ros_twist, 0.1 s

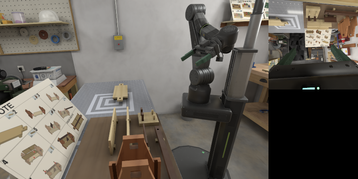R 155 276 314, 75 47 -47, -54 84 -3, 110. Base. Camera 195 1011 453, 31 -87 -38, -95 -32 -5

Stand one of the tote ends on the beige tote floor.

twist: {linear: {x: 0.006, y: 0.002, z: -0.001}, angular: {x: 0.00, y: 0.00, z: 0.00}}
gripper: {position: 0.110}
cmd_vel: {linear: {x: 0.072, y: 0.066}, angular: {z: 0.50}}
